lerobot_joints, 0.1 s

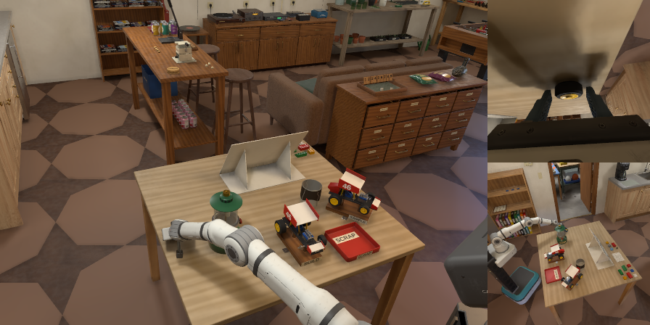R joints 28 78 46 -51 22 -114, 799 -468 19, 43 -56 -71, 79 61 1, 58. Torso joints 533. Base. Camera 198 583 1148, 24 -81 -54, -95 -32 5
{"j1.pos": 28.2, "j2.pos": 77.8, "j3.pos": 45.7, "j4.pos": -50.6, "j5.pos": 21.6, "j6.pos": -113.5, "grip.pos": 53, "t1.pos": 533.4, "forward.pos": 0.0, "left.pos": 0.0, "turn_left.pos": 0.0}

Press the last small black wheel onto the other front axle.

{"j1.pos": 28.1, "j2.pos": 77.7, "j3.pos": 46.3, "j4.pos": -52.7, "j5.pos": 21.4, "j6.pos": -111.6, "grip.pos": 16, "t1.pos": 533.4, "forward.pos": 0.0, "left.pos": 0.0, "turn_left.pos": 0.0}
